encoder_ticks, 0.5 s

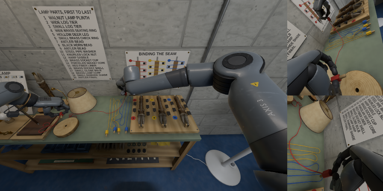R joints 105 32 -102 91 60 -38 42, 653 119 896, 35 -16 -92, 57 82 7, 0, tips 17 37 108, 24 51 109, 6 44 69, -13 41 62. L joints -11 95 8 100 121 -59 -51, 492 469 848, 3 3 -100, -65 76 0, 4, tips 18 -30 108, 25 -57 109, 6 -44 68, -13 -41 60. Torso joints 520. Base. Head 0 40. Camera 136 0 1285, 77 0 -64, 0 -100 0
3238,2415,885,3082,2731,1612,2529,0,17,37,108,24,51,109,6,44,69,-13,41,62,1922,3133,2135,3182,3429,1379,1463,4,18,-30,108,25,-57,109,6,-44,68,-13,-41,60,520,0,0,2048,2047,2502

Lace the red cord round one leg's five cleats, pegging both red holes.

3173,2428,849,3045,2591,1614,2627,0,18,39,107,24,49,108,6,44,69,-13,41,62,2258,2991,1879,3175,3293,1301,1495,0,18,-33,107,25,-54,108,6,-44,68,-13,-41,60,521,0,0,2048,2046,2502
